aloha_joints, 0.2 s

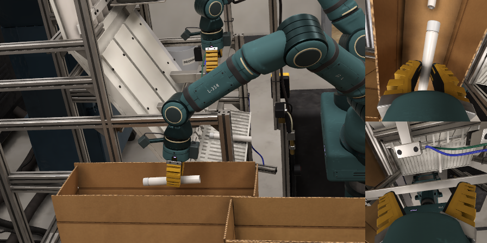R joints -11 26 14 100 -27 66 38, 510 -58 1098, 0 0 -100, 0 -100 0, 87. L joints 27 29 15 96 -42 47 12, 575 380 988, 16 10 -98, 3 -99 -10, 19. Torso joints 95. Camera 267 1509 1829, 20 -84 -50, -98 -16 -12
[0.475, 0.504, 0.266, 1.676, -0.735, 0.827, 0.203, 0.22, -0.197, 0.452, 0.248, 1.746, -0.468, 1.152, 0.664, 1.00, 0.095]

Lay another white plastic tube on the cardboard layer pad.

[0.478, 0.619, 0.248, 1.573, -0.760, 0.778, 0.179, 0.16, -0.196, 0.453, 0.248, 1.746, -0.467, 1.153, 0.663, 1.00, 0.095]
